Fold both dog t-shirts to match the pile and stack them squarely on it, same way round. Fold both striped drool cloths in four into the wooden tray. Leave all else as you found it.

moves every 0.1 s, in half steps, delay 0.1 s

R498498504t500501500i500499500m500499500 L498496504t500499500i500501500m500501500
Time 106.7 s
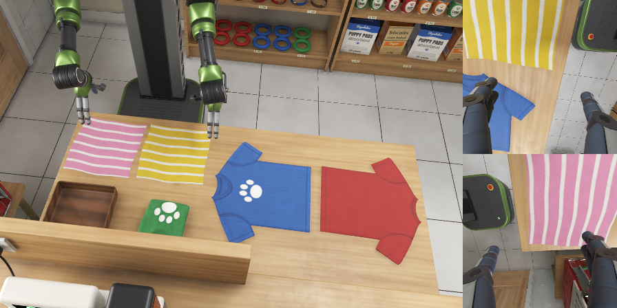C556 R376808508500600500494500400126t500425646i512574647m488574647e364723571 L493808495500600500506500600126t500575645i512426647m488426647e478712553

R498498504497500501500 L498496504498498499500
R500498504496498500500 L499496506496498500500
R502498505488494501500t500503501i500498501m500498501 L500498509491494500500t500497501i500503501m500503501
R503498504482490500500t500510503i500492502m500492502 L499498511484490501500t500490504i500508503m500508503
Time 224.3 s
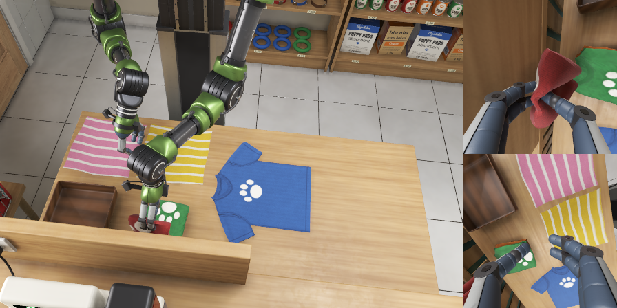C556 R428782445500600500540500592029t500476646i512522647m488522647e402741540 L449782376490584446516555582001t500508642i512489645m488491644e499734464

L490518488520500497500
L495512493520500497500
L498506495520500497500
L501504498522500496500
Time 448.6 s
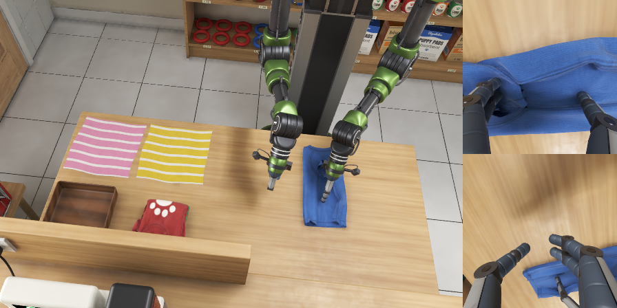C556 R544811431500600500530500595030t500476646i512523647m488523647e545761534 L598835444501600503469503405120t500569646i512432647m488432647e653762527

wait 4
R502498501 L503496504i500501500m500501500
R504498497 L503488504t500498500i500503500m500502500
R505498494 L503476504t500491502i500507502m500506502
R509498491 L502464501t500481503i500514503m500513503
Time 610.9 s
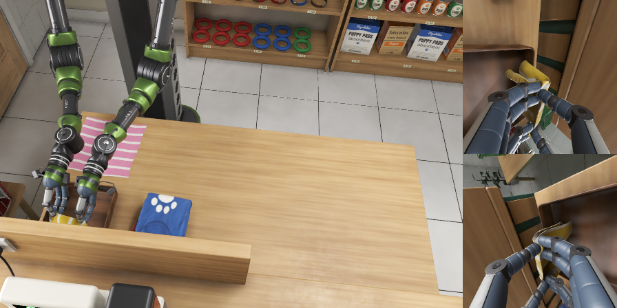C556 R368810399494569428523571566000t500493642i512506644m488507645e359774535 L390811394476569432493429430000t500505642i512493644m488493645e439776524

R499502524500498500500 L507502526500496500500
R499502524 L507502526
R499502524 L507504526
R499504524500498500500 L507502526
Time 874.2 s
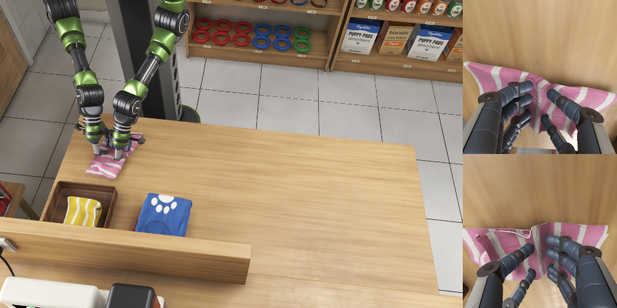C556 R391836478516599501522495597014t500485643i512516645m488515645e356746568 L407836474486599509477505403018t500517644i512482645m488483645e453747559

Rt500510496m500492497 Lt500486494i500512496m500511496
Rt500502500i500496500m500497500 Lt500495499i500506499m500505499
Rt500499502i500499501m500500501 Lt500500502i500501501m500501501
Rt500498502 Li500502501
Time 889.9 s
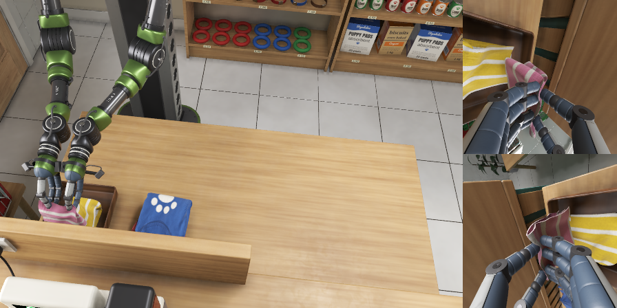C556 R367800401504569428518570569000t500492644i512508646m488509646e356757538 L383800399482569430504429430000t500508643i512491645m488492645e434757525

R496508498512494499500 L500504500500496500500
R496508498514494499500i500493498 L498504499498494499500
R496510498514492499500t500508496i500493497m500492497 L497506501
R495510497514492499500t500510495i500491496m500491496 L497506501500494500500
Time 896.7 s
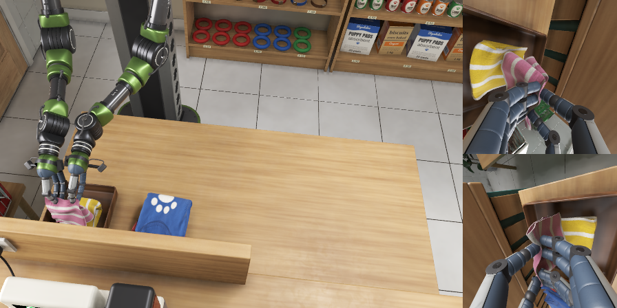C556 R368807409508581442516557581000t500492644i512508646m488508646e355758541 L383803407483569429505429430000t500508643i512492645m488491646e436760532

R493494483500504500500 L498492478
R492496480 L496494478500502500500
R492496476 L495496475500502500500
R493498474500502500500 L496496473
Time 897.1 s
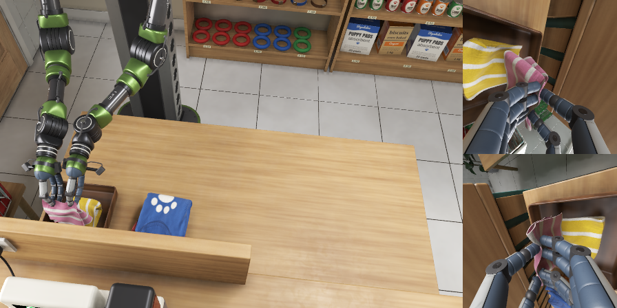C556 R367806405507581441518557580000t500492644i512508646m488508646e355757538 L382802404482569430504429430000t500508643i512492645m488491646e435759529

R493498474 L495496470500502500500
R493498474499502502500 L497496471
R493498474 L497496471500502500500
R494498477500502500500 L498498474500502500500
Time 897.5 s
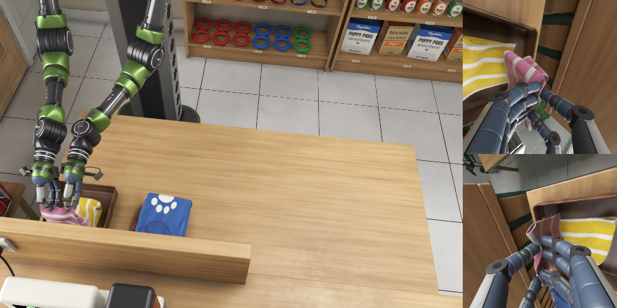C556 R366806401507581441518557580000t500492644i512508646m488508646e355753533 L381802399481569430503429430000t500508643i512492645m488491646e433756524

R495498479500502500500 L497496476
R495498484 L499496481
R497498489500502500500 L499496486500502500500
R497498494500502500500 L500500491
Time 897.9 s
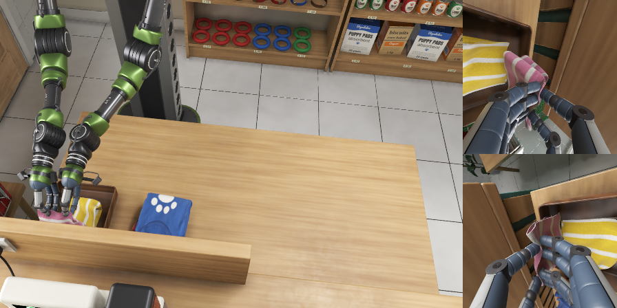C556 R365806397506581441519557580000t500492644i512508646m488508646e356750528 L380802395480569430503429429000t500508643i512492645m488491646e431753520

R498502499 L500500496
R498504499500502500500 L501504498498502499500
R499508502 L503508499
R499510502500502500500 L503510499
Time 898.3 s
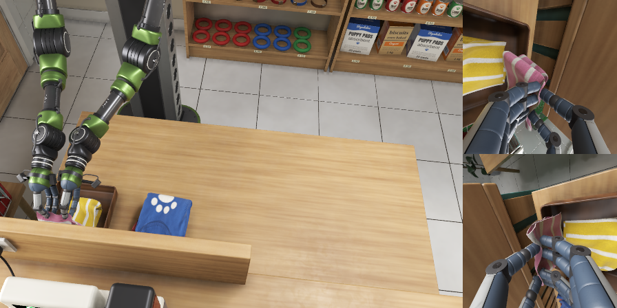C556 R365806396505581441520557580000t500492644i512508646m488508646e356749526 L380803394480569430502429429000t500508643i512492645m488491646e431752518

R501510503500502500500 L503512499500502500500
R501510503 L502508501
L502506501
R500502504
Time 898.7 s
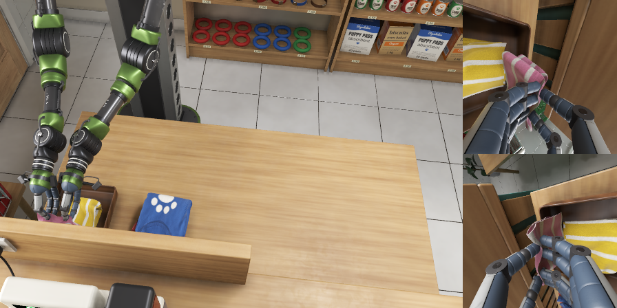C556 R365808395505581441521557580000t500492644i512508646m488508646e356748525 L380805393479569430501429430000t500508643i512492645m488491646e430751517

hold
hold
hold
hold
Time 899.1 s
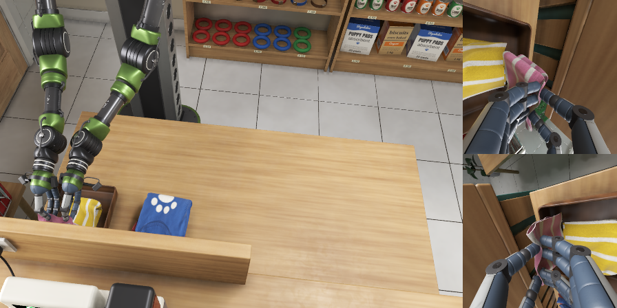C556 R365809395505581441521557580000t500492644i512508646m488508646e356747525 L380806393479569431501429430000t500508643i512492645m488491646e430750516

hold
L502496505
R499498506
R500498509 L503498508
R500500513 L502498513
R501500516 L503498515
R501502519 L504498518
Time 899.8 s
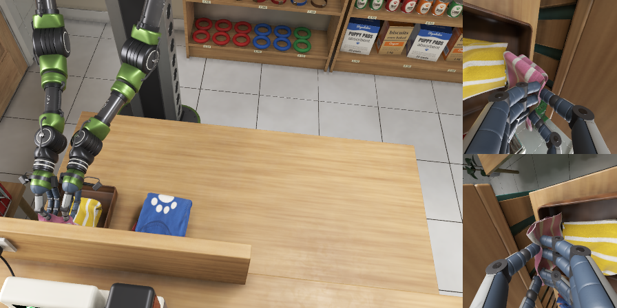C556 R365809396505581441521557580000t500492644i512508646m488508646e356748525 L380806394479569431501429429000t500508643i512492645m488491646e431751517

R502502522 L505498521499498502500
R502502522 L505500521
R502504522500498500500 L505500521
R501504523 L504500522500498500500
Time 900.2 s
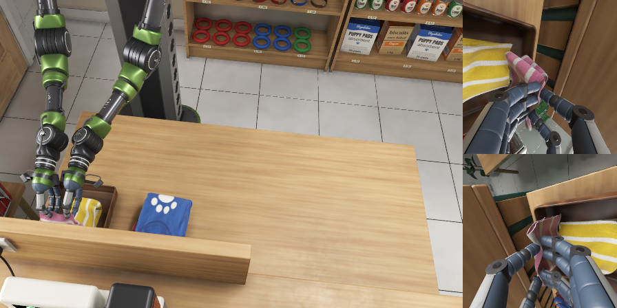C556 R366810398505581441521557580000t500492644i512508646m488508646e356750528 L381806396479569430501429430000t500508643i512492645m488491646e432753520

R501506523 L504500522
R502504522 L504500522
R502506522 L505500521
R502504522 L507502522
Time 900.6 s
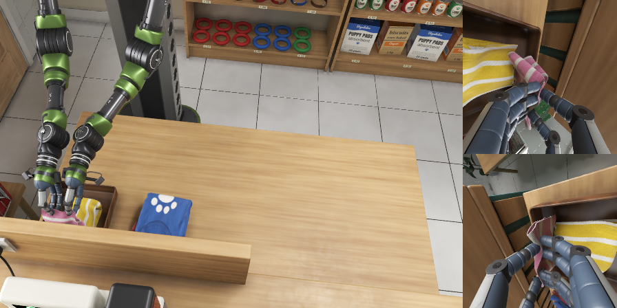C556 R366811401505581441520557580000t500492644i512508646m488508646e356752531 L381807399479569430502429430000t500508643i512492645m488491646e433755523

R502506522500498500500 L507502522500498500500
R503506524 L507504522
R503508524 L507506522
R503508524 L507506522
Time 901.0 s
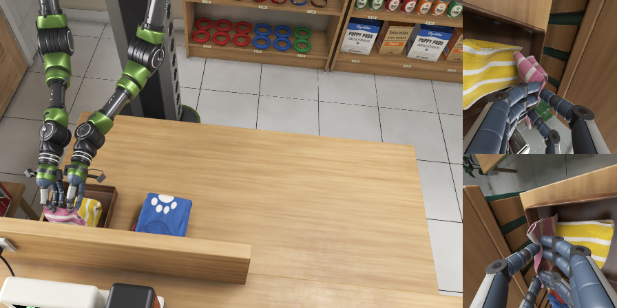C556 R367812404506581441519557580000t500492644i512508646m488508646e356754534 L382808402480569430502429429000t500508643i512492645m488491646e434757525

R503508524 L507506522498498499500
R503508524 L507506522
R502506522 L507506522
R501506519500498500500 L506504519499498502500
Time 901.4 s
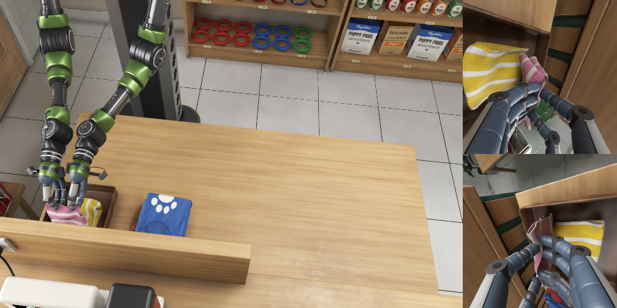C556 R367813407506581441519557580000t500492644i512508646m488508646e356756537 L382809405481569430502429430000t500508643i512492645m488491646e435758528

R501506514 L504504514
R501504512 L503502511
hold
hold
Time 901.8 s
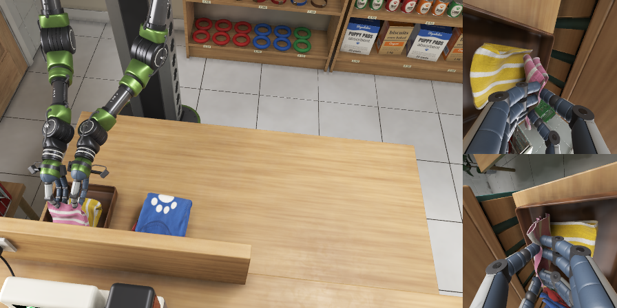C556 R368814409507581441519557580000t500492644i512508646m488508646e355757539 L383811407481569430503429430000t500508643i512492645m488491646e435759530

hold
R500498504
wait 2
R500500504 L503498504
R499500506
R500502509 L503500506
R501502512 L504500509
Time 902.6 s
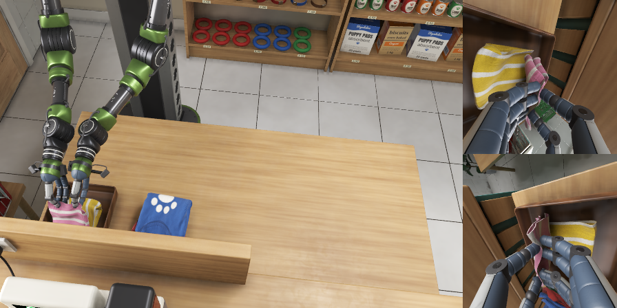C556 R368815409507581441519557580000t500492644i512508646m488508646e355758539 L383811407481569430503429430000t500508643i512492645m488491646e436760530

R501504514 L504502514
R501506514 L503504515
R502508517 L505506516500498500500
R501510519 L504508518
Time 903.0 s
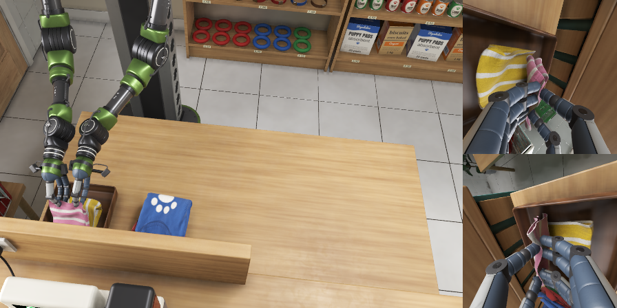C556 R368815410507581441519557580000t500492644i512508646m488508646e355758541 L383812409481569430503429430000t500508643i512492645m488491646e436760531

R501510519501498503500 L506510519
R501510519 L506510519
R501508519 L506510519
R503508520500498500500 L504508518500498500500
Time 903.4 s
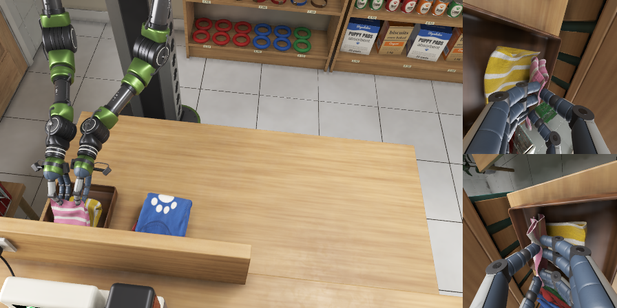C556 R369817413506581441518557580000t500492644i512508646m488508646e355759543 L384813411481569430504429430000t500508643i512492645m488491646e437761533

R501508519 L504508518
R502508517 L505508516
R501508514 L505508516
R501506514 L504508514500498500500
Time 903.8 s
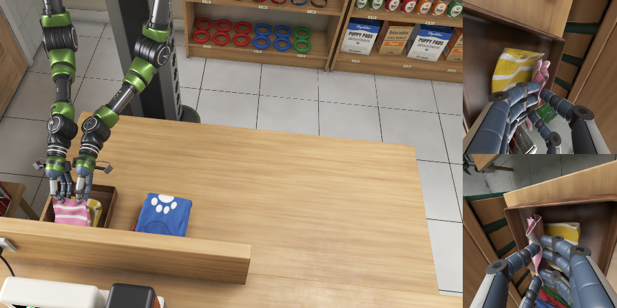C556 R369818415507581441517557580000t500492644i512508646m488508646e355760545 L384815413482569430504429430000t500508643i512492645m488491646e437762535

R501506514500498500500 L504508514503498499500
R501506514 L502508513
R501506512503498499500 L502506513505498498500
R501504512503498499500 L502506513507500499500
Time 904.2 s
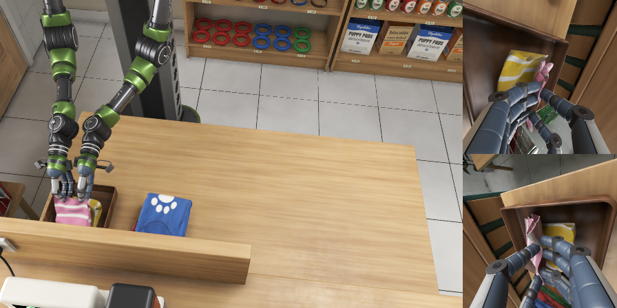C556 R369820417507581441516557581000t500492644i512508646m488508646e355761546 L385817415482569430504430429000t500508643i512492645m488491646e438762536

R501504512504498500500 L502506513509500500500
R501504512504496500500 L502508513510500498500
R501504512504496500500 L503508511512500499500
R502504510504496500500 L503506511512498499500
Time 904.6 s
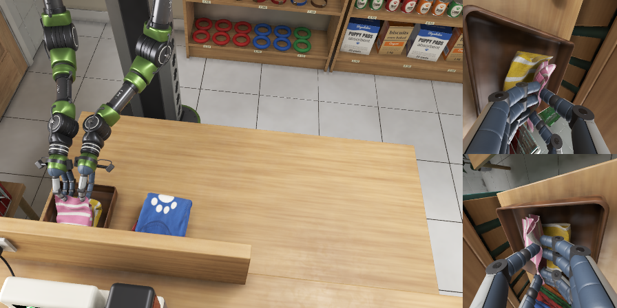C556 R370821418508582443516555582000t500492644i512508646m488508646e355762547 L385818417483572433504433426000t500508643i512492645m488491646e438763537

R502504510504498500500 L504506509512500499500
R501504507504498500500t500516492i500486494m500486494 L504506509512500499500
R501504507504498500500t500514493i500487494m500487494 L503506508512500499500
R501504507505498498500t500516492i500486494m500486494 L503506508512500499500
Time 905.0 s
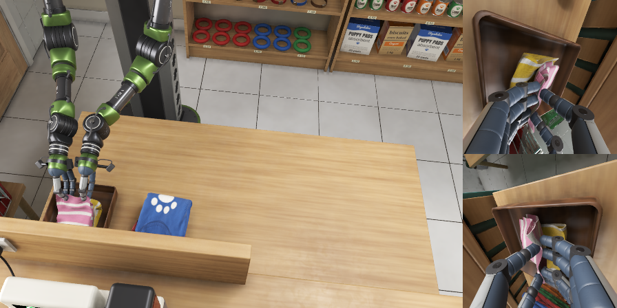C556 R370821419509583445514553583000t500492644i512508646m488508646e355762548 L385819418483576438504437422000t500508643i512492646m488492646e438763537

R501504507507498499500t500518491i500485493m500485493 L502504505513502498500
R501504507509498500500t500515492i500487494m500487494 L502504505514502499500t500486493i500512495m500512495
R501504507512498499500t500509496i500492497m500491497 L503504504516502499500t500484492i500513494m500514494
R502504505513498500500t500507497i500494497m500493497 L503504504518502500500m500514493
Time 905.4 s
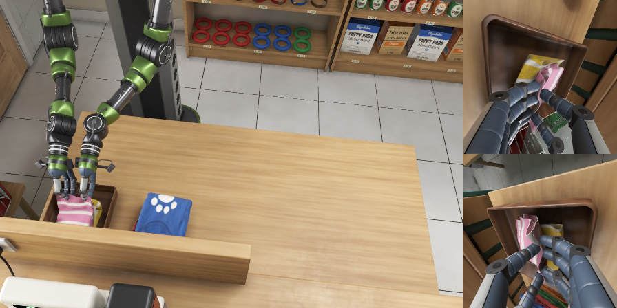C556 R370822420510585448514550585000t500492644i512508646m488509646e355762547 L386821419484581443503443418000t500508643i512492646m488492646e438763536

R500504504514498499500 L504504505519502499500t500483491
R500504504516498499500t500508497i500493497 L503504504519504499500
R500504504519496499500 L502504505520504497500
R502504505519496499500t500510495i500491496m500491496 L502504505522504498500
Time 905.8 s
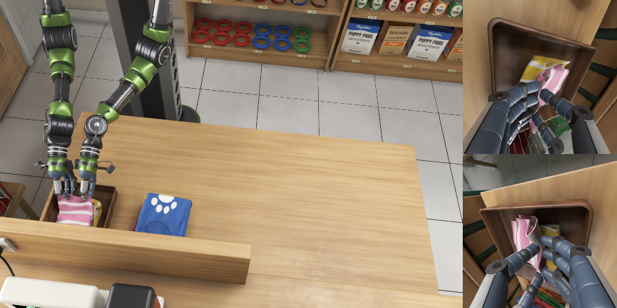C556 R370823421511588455513544589000t500492644i512509646m488509646e355761545 L386822420483586451502451413000t500508643i512492646m488492646e438762535

R502504505519496499500t500512494i500489495m500489495 L502504505521504500500
R501502503517498498500t500514493i500488494m500488494 L501504503519504499500
R501502503516498499500t500512494i500489495m500489495 L501504503516502499500i500514493
R501500503514498499500t500507497i500493497m500493497 L501502503514502499500t500489495i500510496m500510496
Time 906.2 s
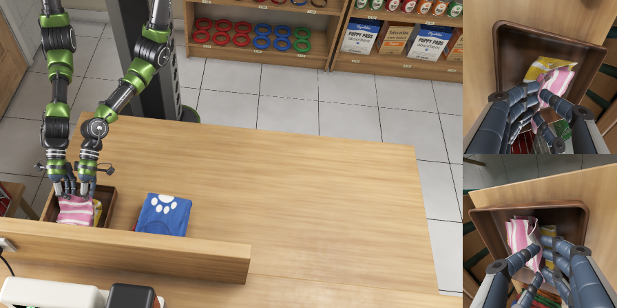C556 R370824422512592464512535593000t500492644i512509646m488509646e355759542 L386823420483591461500460408000t500508643i512491646m488492646e438761532

R501500503512498499500 L501502503512502499500t500494498i500505498m500505498
hold
L501498503t500494498
Lm500506498
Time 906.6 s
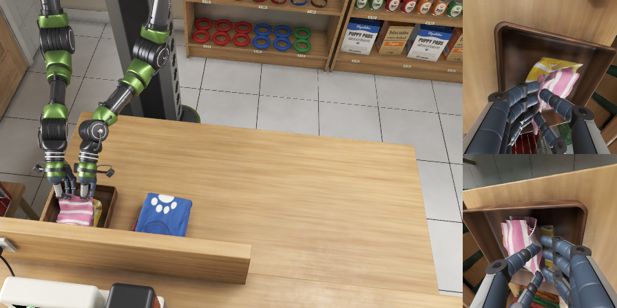C556 R370825422513595470511529595000t500492644i512509646m488509646e355758539 L386824420483593468499467406000t500508644i512491646m488492646e437760530

Li500506498
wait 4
Lt500493497
hold
hold
R501496503503500499500 L502500501504500500500
R499498502507500499500 L500500500507500499500
R500498500512500499500 L501502498514502499500
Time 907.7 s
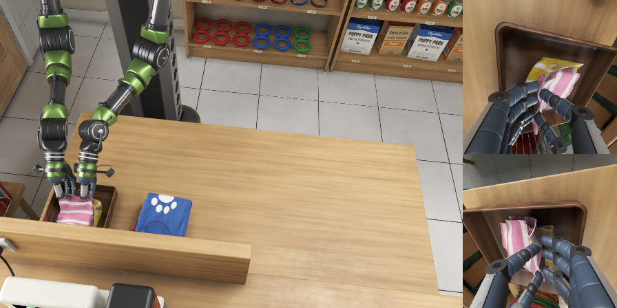C556 R370825422513595471511528595000t500492644i512509646m488509646e355757539 L386824421483593468498468405000t500508644i512491646m488492646e437760530

R501500498514500499500 L501504498519502499500
R501500498519500499500 L501504498523504499500
R501500498522500498500 L501504498528504499500
R501498498522500498500 L501504498528504499500
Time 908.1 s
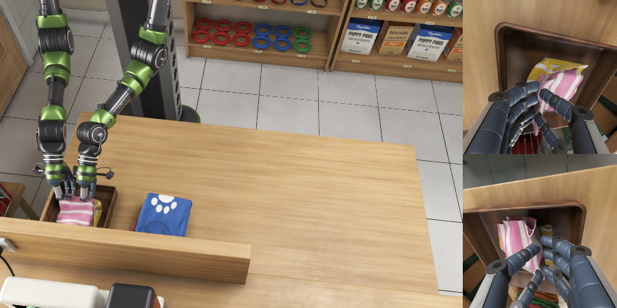C556 R370825422514596477511521597000t500492644i512509646m488509646e355755535 L386824420483596476497476403000t500508644i512491646m488492646e436757526

R500498500522500498500 L501502498526504498500
R500498500519500499500 L501500498523504499500
R499498502519500499500t500507497 L502498501522504498500
R500498504519500499500t500504498i500496498m500495498 L501496503519504499500t500496498i500504498m500504498
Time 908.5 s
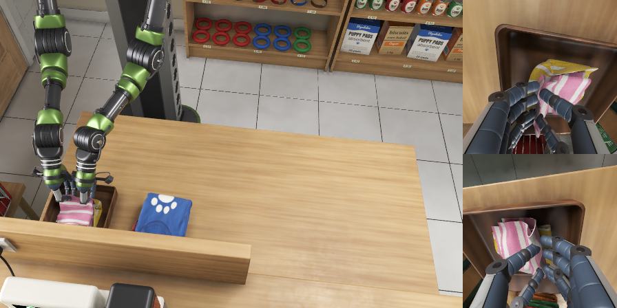C556 R370825421515598488512510599000t500492644i512509646m488509646e355751529 L386825420484598491495490401000t500508644i512491646m488492646e434753519

R502496505517500498500t500497501i500502500m500501500 L500496504519504499500t500503501i500499500m500498500
R501496507517502498500t500493501i500505500m500505500 L501496507519502499500t500507501i500495500m500494500
R500496509517502498500t500493501i500506500m500506500 L501496507517502498500t500507502i500494501m500494501
R500494509517500498500t500492501i500507500m500507500 L502496510516502499500t500508501i500493500m500493500
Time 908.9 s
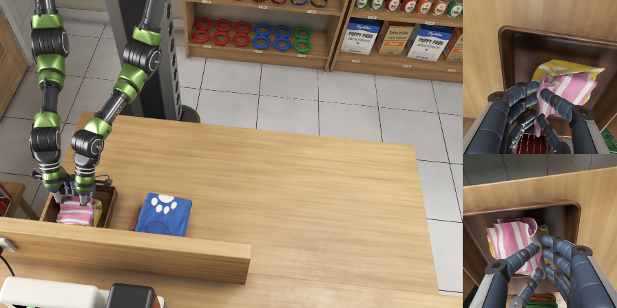C556 R370825422516599498512500599004t500489645i512510646m488510646e355747524 L386825420484599501493500400003t500510644i512490646m488490646e432749514

R502494510514500499500i500505501 L503494508514504499500i500495500m500495500
R501494507513500498500t500496500i500504500m500504500 L503496508513502500500t500504500i500496500m500496500
R501496507512500499500t500497500i500503500m500503500 L502494505512502499500t500503500i500496500m500497500
R500496504512500499500i500502500 L502496505512502499500
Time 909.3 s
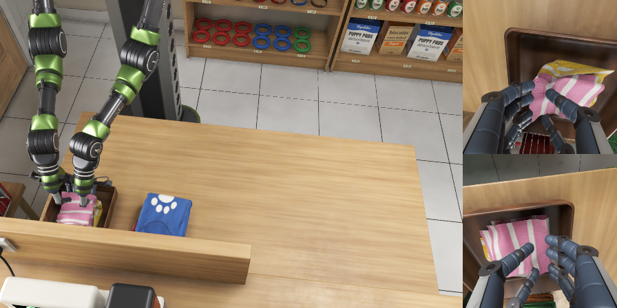C556 R371825423517598506512492599018t500482645i512517646m488517646e355743520 L386825422485598510492508401018t500518646i512483646m488483646e431746510

R500496504510498498500i500502500m500502500 L502496505510502498500t500502500m500498500
R501496507510498498500 L502496505509502500500
R500494509508498497500t500499500 L502496510507502499500
R501496512507498499500m500501500 L502496510507500499500
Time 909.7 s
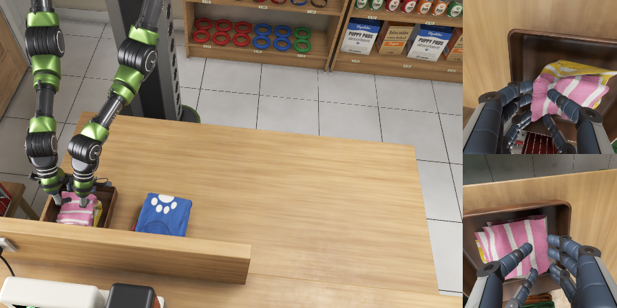C556 R371825423517598512511486598022t500480645i512519646m488519646e355739516 L386825422486598515491514401023t500521646i512481646m488481646e431743507

R501494512507500499500t500499500i500501500m500501500 L502496510507500499500t500501500i500499500m500499500
R501496512 L502496510
R501496512t500499500i500502500m500502500 L502496510t500501500i500498500m500498500
R501494512i500501500m500501500 L501494512t500501500i500499500
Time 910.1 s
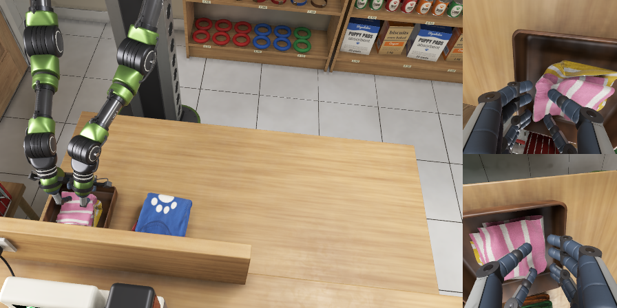C556 R371824424518597516511482598024t500479645i512520646m488520646e355738515 L387825423486597519491518402024t500521646i512480646m488480646e430742506

R501490514497500501500t500498500i500502500m500502500 L500490513498500499500t500502500i500498500m500498500
R501484514495500502500 L501482514496500500500
R501478516490500502500t500498500i500502500m500502500 L501476514491500500500t500502500i500498500m500498500
R501472516488502501500 L502470517488498501500
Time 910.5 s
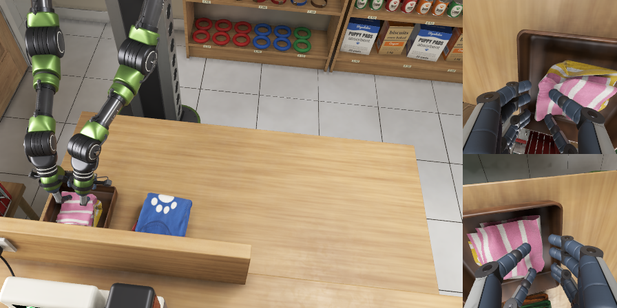C556 R371824426518597515511483598028t500477646i512522646m488522646e355741518 L387824425486597519491518402028t500523646i512478646m488478646e431744508

R502468517486502501500t500498500i500502500m500502500 L501466516486498501500t500502500i500498500m500498500
R502466517486502501500 L501462516486498501500
R502466517486502501500m500502500 L501462516486498501500
R501468514486502501500t500499500i500501500m500501500 L501464514486498501500i500499500m500499500
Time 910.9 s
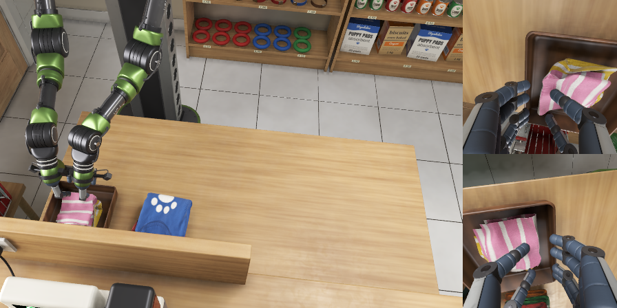C556 R371819428517598508512490599032t500475646i512524646m488524646e355748526 L387819426485598512491511401032t500525646i512476647m488476647e433750515

R502472513487502502500 L502468513487498500500
R502478510490502502500 L500474509488498501500
R503484508493502501500 L501480507
R500488504
